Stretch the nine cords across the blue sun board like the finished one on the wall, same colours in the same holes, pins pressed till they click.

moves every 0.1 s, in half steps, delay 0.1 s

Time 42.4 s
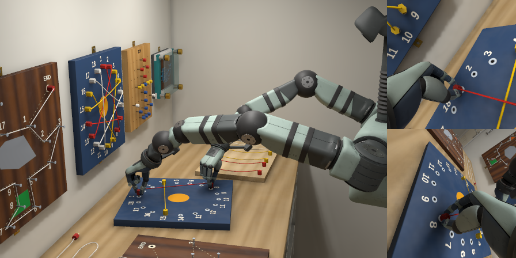C515 R513654638491600496441491419001t510529604i516547606m505538552r492536547e594579670 L456653623499600504592503461002t510471605i514452606m506462552r492464547e540590576

R504506501502472500500 L504506497500528500500
R502506502502464500500t507517494 L504506497500534500500
R502508502500462500500 L502508498500538500500
R502508502500464498500 L502508498498538500500
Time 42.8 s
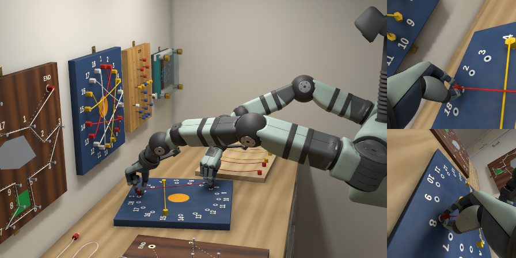C515 R513655638492600495460492409002t510529604i516547606m505538552r492536547e591587671 L456653623499600504582503442002t512471605i514452606m506462552r492464547e539592573

R504508501500470498500 L502508498498530498500i503518493
R504508501500478500500 L504508499500522498500
R504508501500494500500 L504508499500506500500
R504506501500510500500 L504508499500490500500
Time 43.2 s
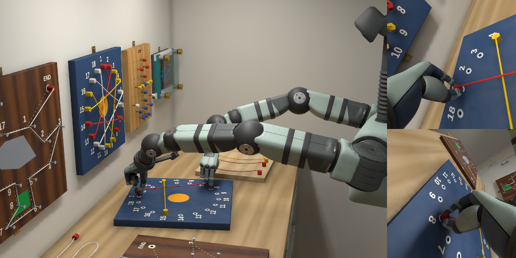C515 R513655638493600493476492403002t510529604i516547606m505538552r492536547e589594671 L456653623500600503570502428002t513471605i513452606m506462552r492464547e538596573

R504506501500524498500 L504508499500474498500
R504506503500530498500 L506508499500468498500
R504506503500524500500t508518494 L504508499500476500500t502479492i504519492
R504506501500512500500 L504506499500488500500
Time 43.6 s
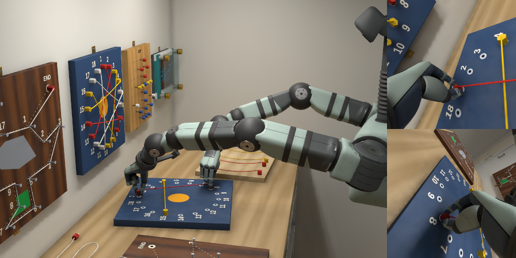C515 R513655638493600494462492408002t510529604i516547606m505538552r492536547e591586671 L456653623499600504580503441002t513471605i513451606m506462552r492464547e539592573

R502504502
hold
R504504501502502500500
Lt501479492
